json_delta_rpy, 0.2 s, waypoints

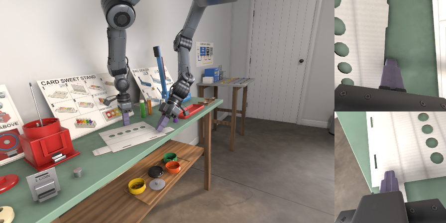R 242 93 871, 41 51 -76, 78 -63 0, 0. L 449 32 862, 4 -3 -100, 71 -71 5, 0. Base. Camera -30 788 1176, 30 -91 -29, -95 -29 -6

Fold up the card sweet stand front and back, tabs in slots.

{"right": {"position": {"x": 0.0, "y": -0.4, "z": -9.6}, "rotation": {"roll": -0.6, "pitch": 0.2, "yaw": 0.1}}, "left": {"position": {"x": -4.5, "y": 4.9, "z": 0.0}, "rotation": {"roll": 0.1, "pitch": 0.0, "yaw": 0.0}}, "base": {"forward": 0.1, "left": 0.2, "turn_left": 0.0}}
